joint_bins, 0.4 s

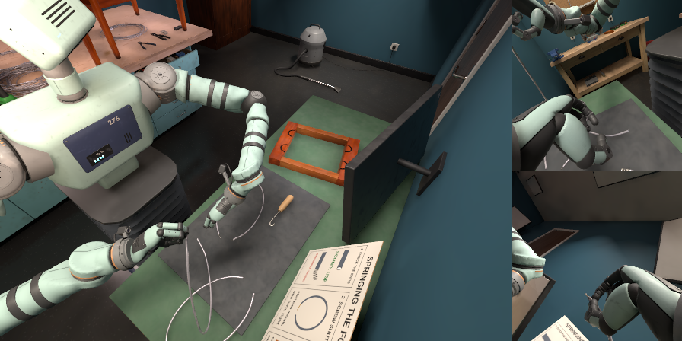R joints 37 60 -42 130 -32 -19 107, 462 -64 332, 57 70 -44, 31 31 90, 0, tips 15 32 91, 16 42 92, 6 38 52. L joints 67 51 -69 101 129 -67 -8, 394 59 154, -36 -4 -93, -10 99 0, 9, tips 14 -24 90, 15 -55 92, 5 -37 62. Torso joints 262. Base. Camera 720 -182 834, -37 54 -76, 82 58 1

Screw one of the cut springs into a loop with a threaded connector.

57 78 161 123 54 120 124 1 130 134 122 129 124 121 128 128 128 123 109 121 119 109 139 130 30 128 128 128 128 128 128 128 128 128 127 128 128 128
